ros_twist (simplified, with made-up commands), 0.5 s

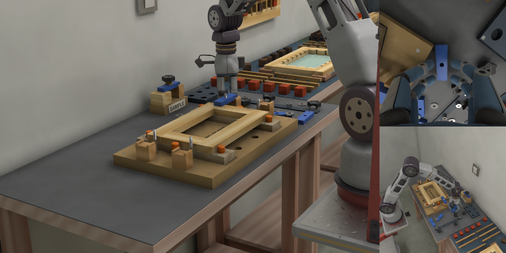R 818 -209 0, 0 0 -100, 56 -83 0, 31, tips 19 -24 146, 18 24 147, -18 23 147, -18 -23 146. Base. Camera -60 1215 531, 55 -77 -34, -82 -57 -5

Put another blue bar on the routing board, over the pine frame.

twist: {linear: {x: -0.001, y: 0.000, z: -0.018}, angular: {x: 0.00, y: 0.00, z: 0.00}}
gripper: {position: 0.027}
thumb: {thumb_x: 0.000, thumb_y: 0.005, thumb_z: 0.002}
index: {index_x: 0.000, index_y: -0.007, index_z: 0.000}
middle: {middle_x: 0.000, middle_y: -0.007, middle_z: 0.000}
ring: {ring_x: 0.000, ring_y: 0.004, ring_z: 0.000}
cmd_vel: {linear: {x: 0.000, y: 0.000}, angular: {z: 0.000}}
